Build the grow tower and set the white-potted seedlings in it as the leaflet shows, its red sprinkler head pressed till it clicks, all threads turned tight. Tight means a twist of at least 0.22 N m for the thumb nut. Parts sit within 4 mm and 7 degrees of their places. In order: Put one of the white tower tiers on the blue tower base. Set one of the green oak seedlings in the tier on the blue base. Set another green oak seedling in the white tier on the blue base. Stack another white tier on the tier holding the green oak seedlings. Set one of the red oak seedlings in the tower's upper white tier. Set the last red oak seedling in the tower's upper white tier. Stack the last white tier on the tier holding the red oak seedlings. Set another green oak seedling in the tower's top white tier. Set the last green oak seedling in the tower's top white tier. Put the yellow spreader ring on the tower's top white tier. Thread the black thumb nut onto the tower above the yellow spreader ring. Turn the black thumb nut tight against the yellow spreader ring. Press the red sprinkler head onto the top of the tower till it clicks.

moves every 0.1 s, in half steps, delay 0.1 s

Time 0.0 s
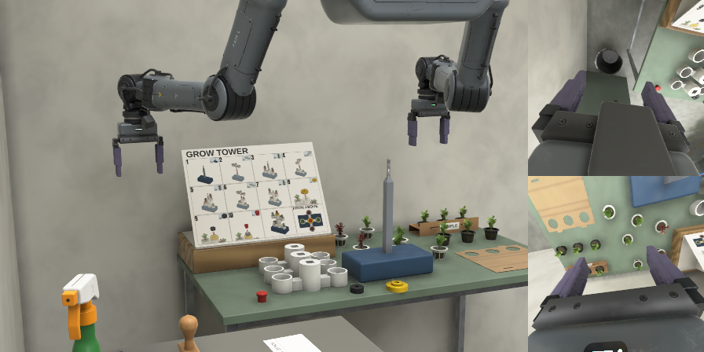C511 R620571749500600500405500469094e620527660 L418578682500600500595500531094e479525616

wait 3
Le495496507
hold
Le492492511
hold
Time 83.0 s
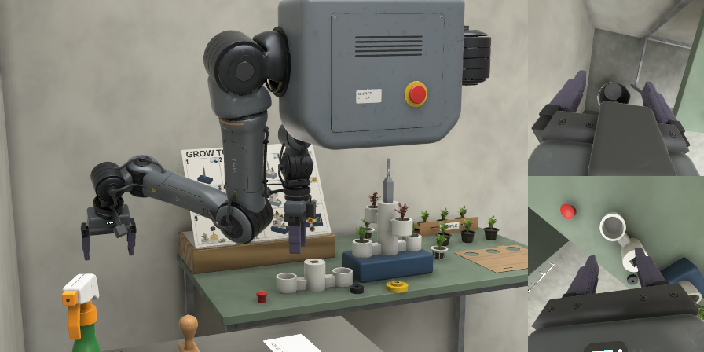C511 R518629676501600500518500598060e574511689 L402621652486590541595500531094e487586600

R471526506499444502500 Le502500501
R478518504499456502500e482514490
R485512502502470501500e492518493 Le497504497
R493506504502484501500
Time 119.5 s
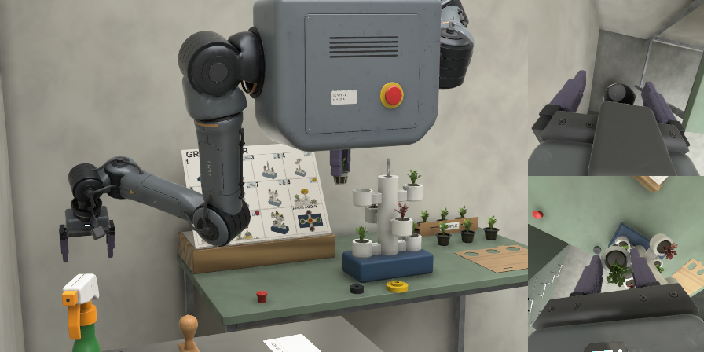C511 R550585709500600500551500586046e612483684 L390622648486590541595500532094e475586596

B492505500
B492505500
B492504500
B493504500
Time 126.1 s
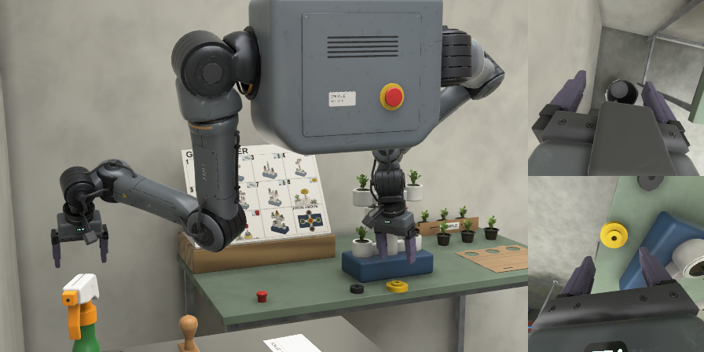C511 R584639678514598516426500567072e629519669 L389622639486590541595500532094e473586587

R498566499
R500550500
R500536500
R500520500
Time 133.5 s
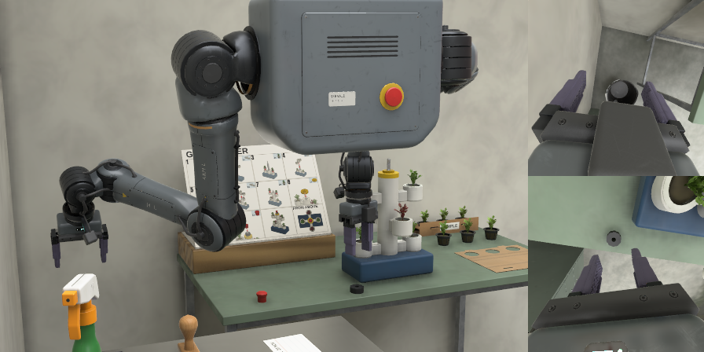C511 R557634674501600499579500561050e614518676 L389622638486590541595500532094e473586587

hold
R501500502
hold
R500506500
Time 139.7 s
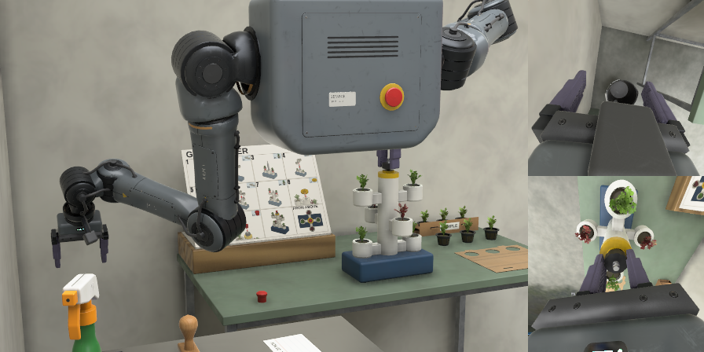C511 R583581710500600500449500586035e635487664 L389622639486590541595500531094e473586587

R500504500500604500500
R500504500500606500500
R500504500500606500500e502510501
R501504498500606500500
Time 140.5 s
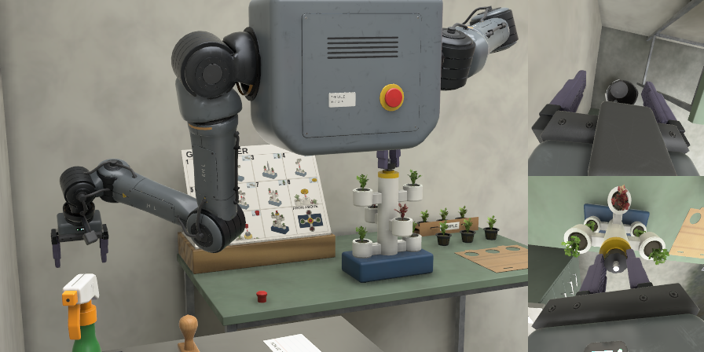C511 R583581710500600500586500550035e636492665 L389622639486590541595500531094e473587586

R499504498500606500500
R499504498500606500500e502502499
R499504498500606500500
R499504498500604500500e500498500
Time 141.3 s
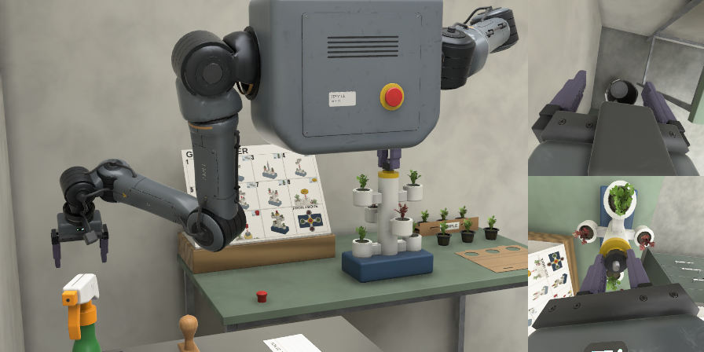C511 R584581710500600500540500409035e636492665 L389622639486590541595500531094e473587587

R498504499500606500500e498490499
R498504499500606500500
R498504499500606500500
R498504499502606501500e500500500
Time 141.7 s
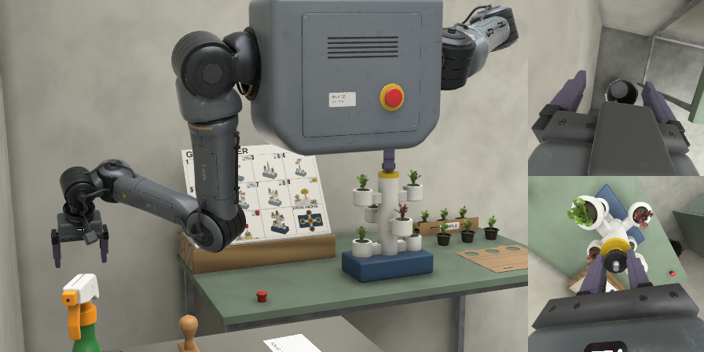C511 R584582710500600500472500404035e636491665 L389622639486590541595500531094e473587587

R498504499500606500500e498490499
R498504499500606500500
R498504499500598500500
R498504499500562500500
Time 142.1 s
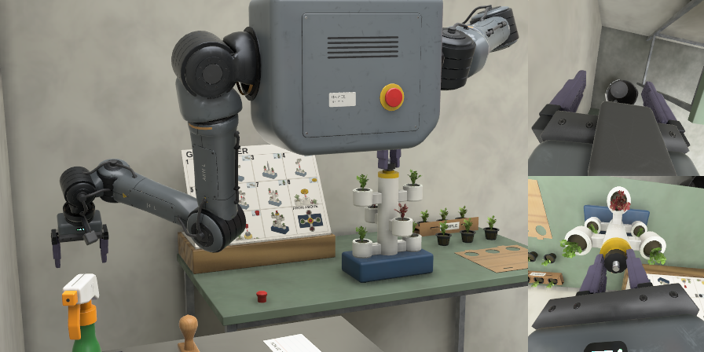C511 R584582710500600500412500452035e636491664 L389622639486590541595500531094e473587587

hold
hold
hold
R498504499500500500510
hold
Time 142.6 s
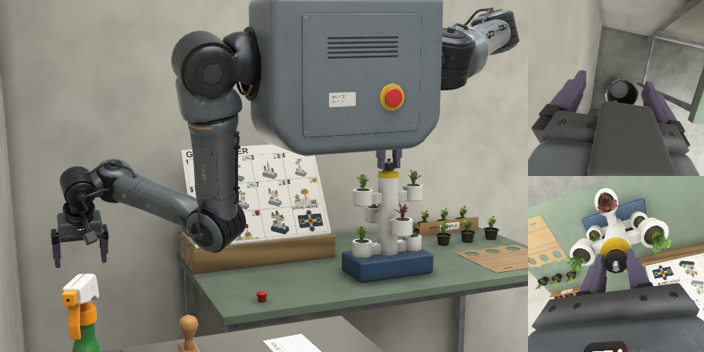C511 R583582710500600500403500477035e637493664 L389622638486590541595500532094e473587587

hold
hold
hold
hold
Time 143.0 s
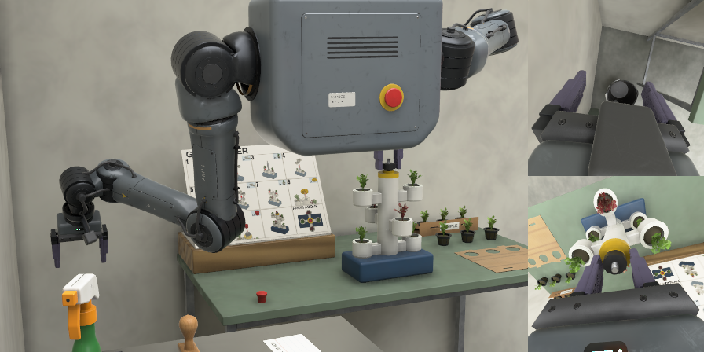C511 R583582710500600500403500477045e636493665 L389622638486590541595500532094e473587587

R500498500500478500500
R500500500500436500500e498488499
R500500500500406500500
R500500500500396500500
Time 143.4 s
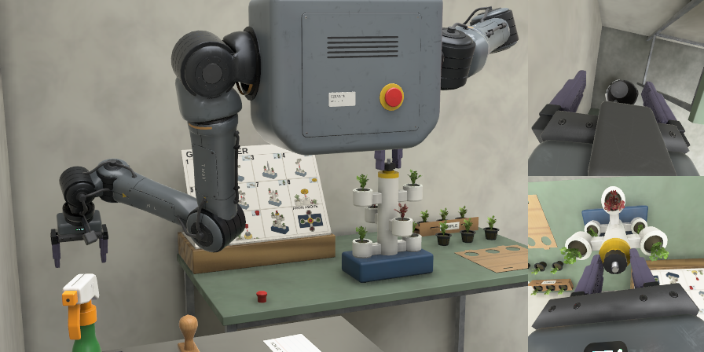C511 R583582710500600500420500440045e636491665 L389622638486590541595500532094e473586587

R500500500500396500500e496486499
R500500500500396500500
R499498502500396500500
R500500500500396500500
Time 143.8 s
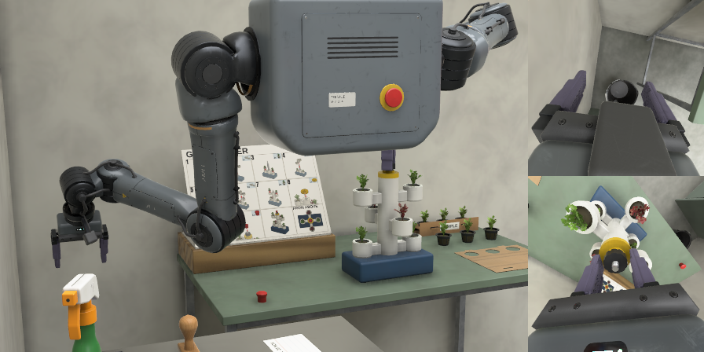C511 R583582710500600500477500403045e635489664 L389622638486590541595500531094e473587586

R500500500500396500500e496484499
R500500500500394500500
R500500500500396500500
R500500500500396500500
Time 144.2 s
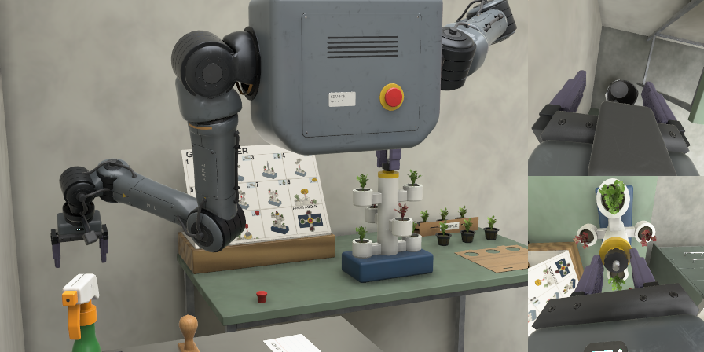C511 R583582710500600500553500415045e634487665 L389622638486590541595500532094e473586587

R500500500500396500500
R500500500500396500500
R500500500500396500500
R500500500500396500500e502500499
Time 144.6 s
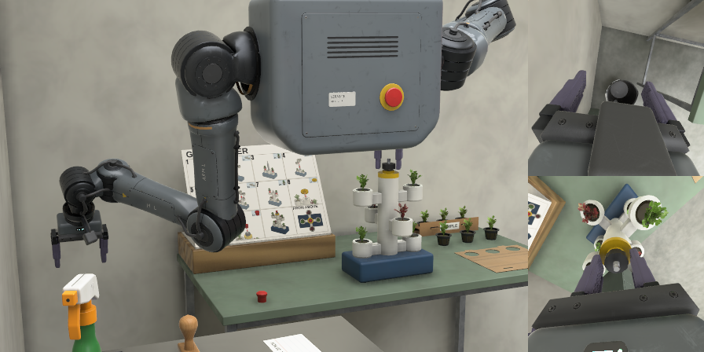C511 R583582710500600500599500488045e634485665 L389622638486590541595500531094e473586587

R500500500500396500500e506510500
R500500500500396500500
R500500500500394500500
R500500500500396500500e502502499
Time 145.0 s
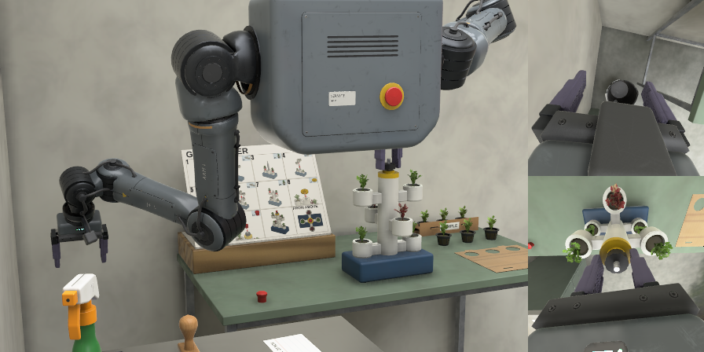C511 R583582710500600500584500555045e634486665 L389622638486590541595500531094e473586587

R500500500500396500500
R500500500500396500500
R500500500500396500500e500500500
R500500500500396500500
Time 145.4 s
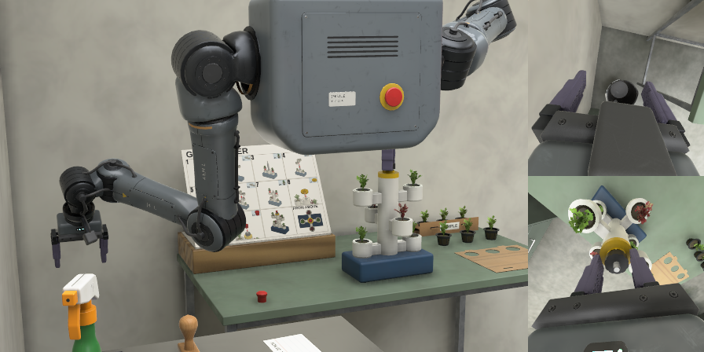C511 R583582710500600500520500598045e634485664 L389622638486590541595500532094e473586587

R500500500498396499500
R500500500498396499500
R500500500500420500460
R500500500500462500460
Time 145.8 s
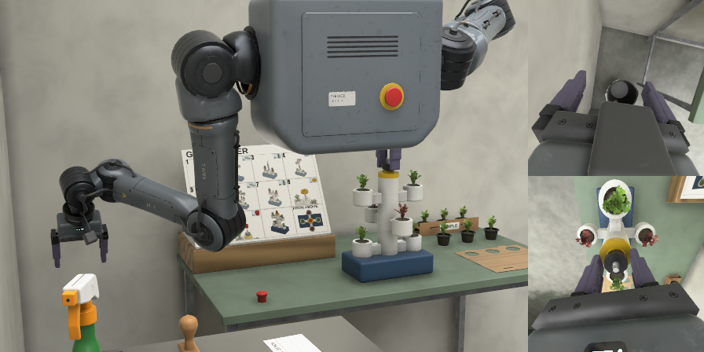C511 R583582710500600500446500584045e633484665 L389622638486590541595500532094e473586587

R500500500500490500460
R500500500500500500460
R500500500500502500490
R500500500500500500490
R500500500500524500490
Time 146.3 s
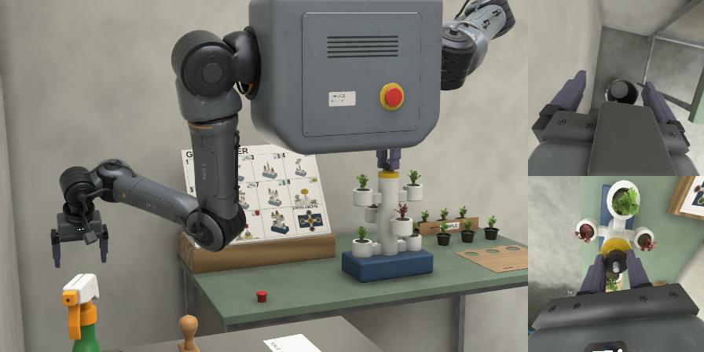C511 R583582710500600500438500579034e633484664 L389622638486590541595500532094e473586587

R500500500500566500500
R500500500500594500500
R500500500500604500500
R500500500500604500500e504508499
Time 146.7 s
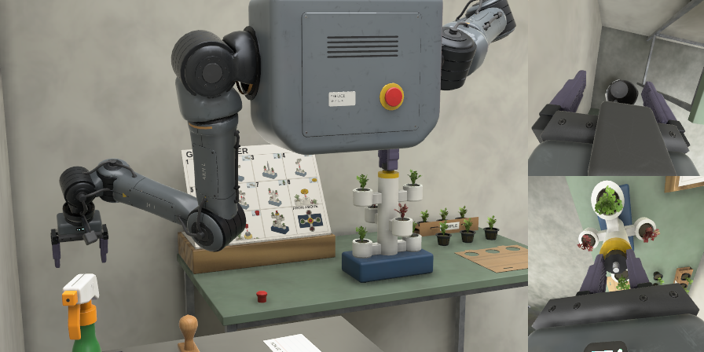C511 R583582710500600500476500597034e634486665 L389622638486590541595500532094e473586587

R500500500500604500500
R501500498500604500500
R501500498500604500500
R501500498500606500500e504508499
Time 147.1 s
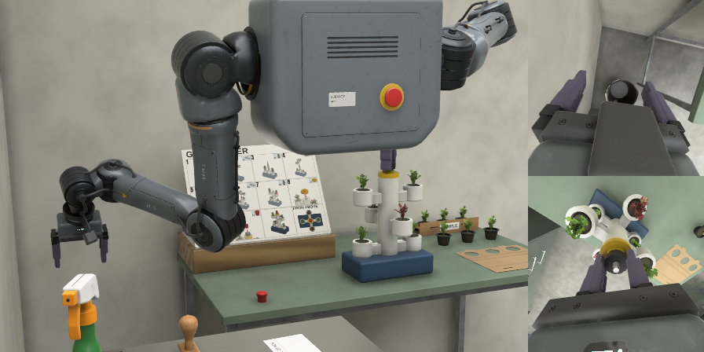C511 R583582710500600500560500580034e635490665 L389622639486590541595500532094e473586587

R501500498500606500500
R501500498500604500500
R499500498500604500500
R499500498500604500500e502508501
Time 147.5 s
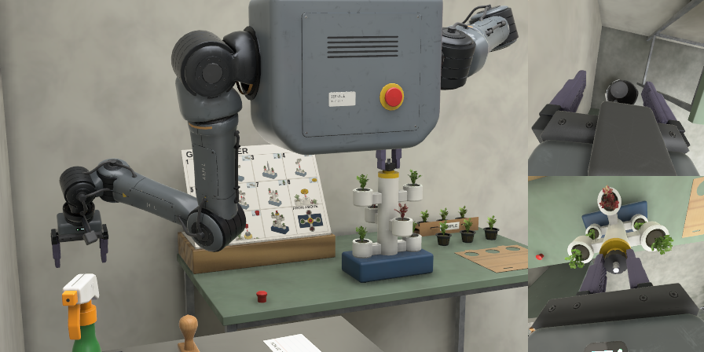C511 R583582710500600500598500522034e636491665 L389622639486590541595500531094e473586587

R499500498500604500500e496492501
R499500498500604500500
R499500498500604500500e500502500
R497500497500604500500
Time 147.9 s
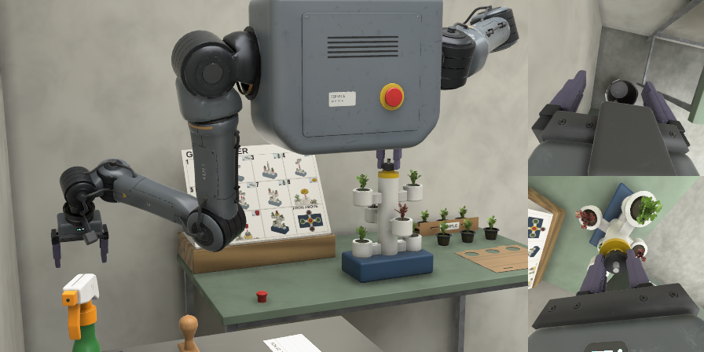C511 R584582711500600500584500446034e636492664 L389622639486590541595500531094e473586587

R497500497500604500500e498498501
R497500497500604500500e496490501
R496500499500604500500
R496500499500604500500
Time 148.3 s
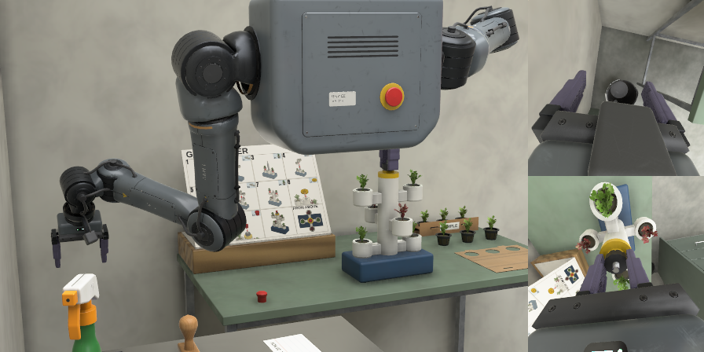C511 R584582710500600500521500402034e636491664 L389622639486590541595500531094e473586587

R496500499499604502500e500498500
R496500499499604502500e496484499
R496500499500604500500
R496500501500604500500
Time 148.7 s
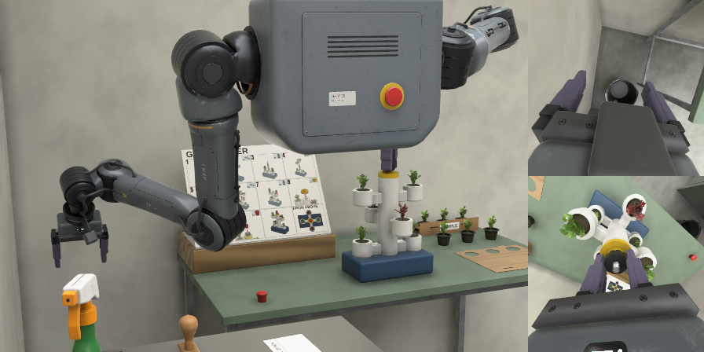C511 R584582710500600500445500417034e636491665 L389622639486590541595500531094e473586587

R498500501499604502500e502508501
R498500501502580501500
R498500501502538501500
Re501492498
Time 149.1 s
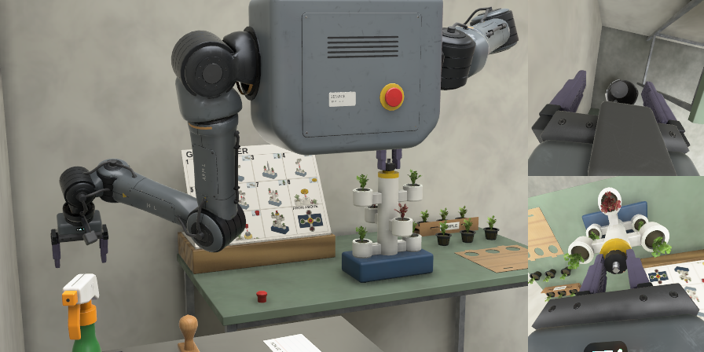C511 R584582710500600500403500476034e636493665 L389622638486590541595500532094e473586587

R498500501500502500500
hold
hold
R498500501502500501510
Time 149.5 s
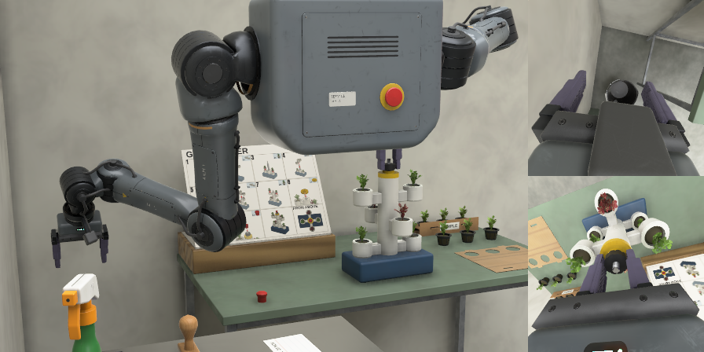C511 R584582710500600500402500478034e636491665 L389622638486590541595500531094e473586587

hold
hold
R498500501500498500500
hold
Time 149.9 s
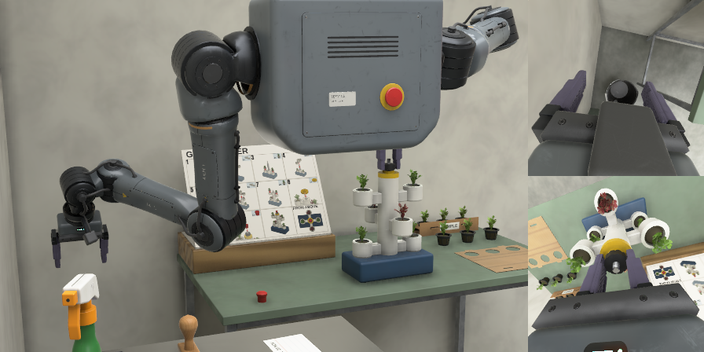C511 R584582710500600500402500478034e636491665 L389622638486590541595500531094e473586587

hold
R502500501500476500500
R502500501500434500500
R500500500500406500500
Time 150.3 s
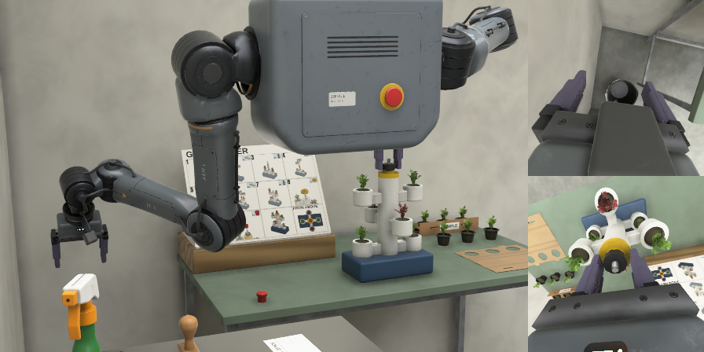C511 R583582710500600500404500471044e636491665 L389622638486590541595500532094e473586587

R500500500500398500500e498490499
R500500500500396500500
R500498500500396500500
R500500500500396500500e494486500
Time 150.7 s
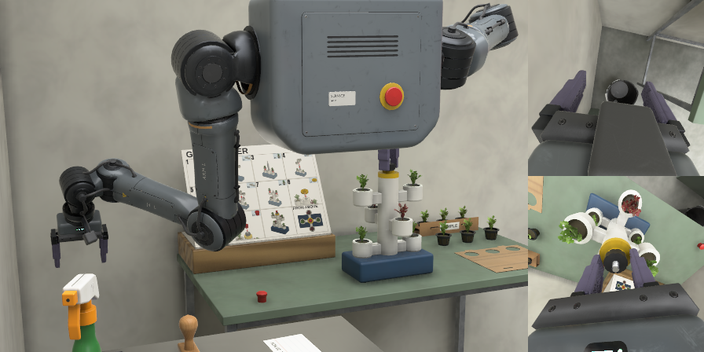C511 R583582710500600500450500414044e636490665 L389622638486590541595500531094e473586587

R500500500500396500500
R500500500500396500500
R500500500500396500500e494482498
R500500500500396500500
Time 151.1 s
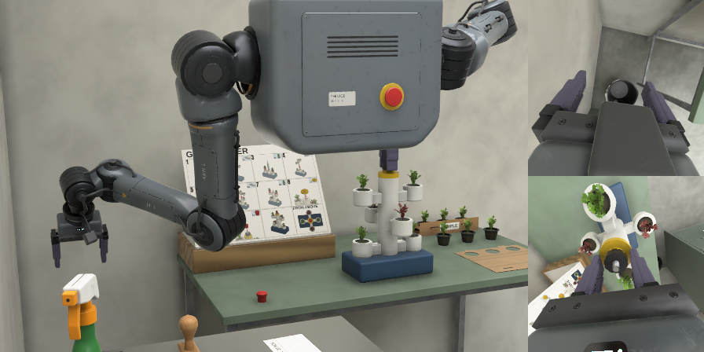C511 R583582710500600500526500403044e635487664 L389622638486590541595500531094e473586587

R498498499500394500500e500500500
R501500498500396500500
R502500501500396500500
R500500500500396500500
